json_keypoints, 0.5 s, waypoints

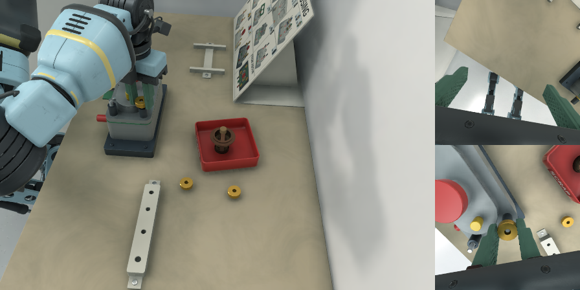R 407 -343 132, 1 0 -100, 75 -66 1, 26. L 472 82 233, 0 0 -100, 0 -100 0, 110. Base. Camera 337 -944 661, 26 61 -75, 94 -33 5
{"right": {"points": [405.6, -342.3, 251.7, 389.7, -327.6, 131.4, 424.6, -358.0, 132.0]}, "left": {"points": [471.6, 82.0, 353.2, 471.7, 16.9, 233.3, 471.6, 146.9, 233.2]}, "base": [0.0, 0.0, 0.000]}

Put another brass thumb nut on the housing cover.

{"right": {"points": [404.1, -343.2, 248.5, 408.7, -333.3, 128.6, 401.9, -352.1, 128.4]}, "left": {"points": [471.1, 82.0, 353.5, 471.2, 16.8, 233.6, 471.2, 146.8, 233.5]}}
